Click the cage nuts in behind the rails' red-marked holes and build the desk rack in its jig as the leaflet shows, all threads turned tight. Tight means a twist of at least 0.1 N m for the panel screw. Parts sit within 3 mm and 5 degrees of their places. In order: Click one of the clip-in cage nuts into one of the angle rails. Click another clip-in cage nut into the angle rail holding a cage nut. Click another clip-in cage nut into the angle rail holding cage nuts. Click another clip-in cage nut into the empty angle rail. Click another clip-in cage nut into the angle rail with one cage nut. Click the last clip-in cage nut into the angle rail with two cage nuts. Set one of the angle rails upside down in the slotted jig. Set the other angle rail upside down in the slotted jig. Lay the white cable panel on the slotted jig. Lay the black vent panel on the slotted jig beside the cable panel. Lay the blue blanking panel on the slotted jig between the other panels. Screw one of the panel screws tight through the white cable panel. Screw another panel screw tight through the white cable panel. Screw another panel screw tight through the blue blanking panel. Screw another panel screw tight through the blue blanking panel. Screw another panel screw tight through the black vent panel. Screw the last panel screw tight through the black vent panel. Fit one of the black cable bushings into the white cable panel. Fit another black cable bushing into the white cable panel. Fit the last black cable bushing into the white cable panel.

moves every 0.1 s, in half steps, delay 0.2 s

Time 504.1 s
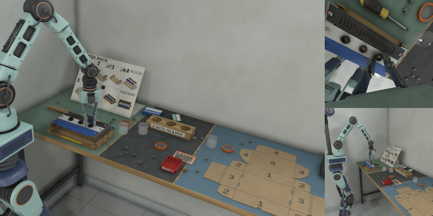C527 R430718622501600501593499537025e388578592

hold
hold
R499514502
R499500502
R498498499
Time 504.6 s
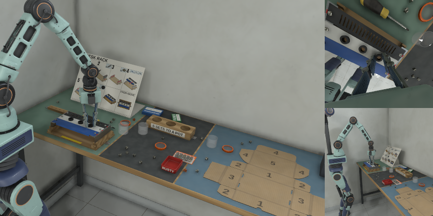C527 R430718622500600501593499537024e388578592

R500496500
hold
hold
R499498502500502500515
hold
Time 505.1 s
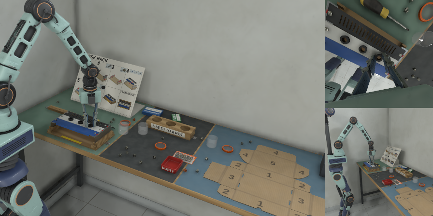C527 R430718622500600500593500537024e387578591

R500486500500500500500
R501476498
R498480499
hold
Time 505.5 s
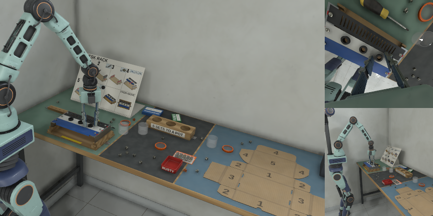C527 R430717623500600500593500536040e387577591

R500500500
hold
R501494498500500500540e503498493
R500466500500500500540e490484478
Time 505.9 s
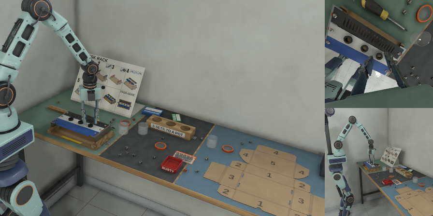C527 R430714623500600500593500536040e385576589

R496434498500500500540e472470462
R489406489500500500540
R481394479500500500540
R468388467500500500540
